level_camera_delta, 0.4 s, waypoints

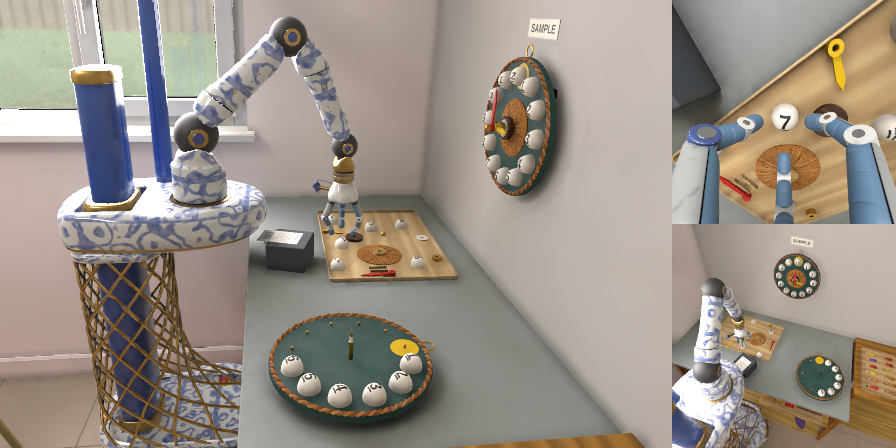R 36 597 1415, 1 100 0, 86 0 51, 54, tips 0 -35 147, 31 18 146, -31 18 146. Base. Camera 660, 1 38 92, 100 -3 0

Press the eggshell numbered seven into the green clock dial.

R503539500500500500500t500501500i500500500m500500500 B500500500
